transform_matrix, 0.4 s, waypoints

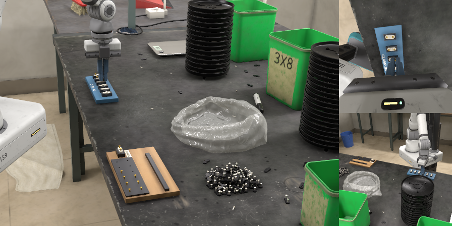R 254 399 805, 0 0 -100, 82 57 0, 4. Camera 919 -1003 1385, -27 87 -42, 95 31 3
matrix: -0.569 0.822 -0.001 0.254 0.822 0.569 -0.003 0.399 -0.002 -0.003 -1.000 0.805; gripper: 0.004

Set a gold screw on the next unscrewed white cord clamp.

matrix: 0.195 0.981 -0.005 0.253 0.981 -0.195 -0.003 0.400 -0.004 -0.004 -1.000 0.802; gripper: 0.000
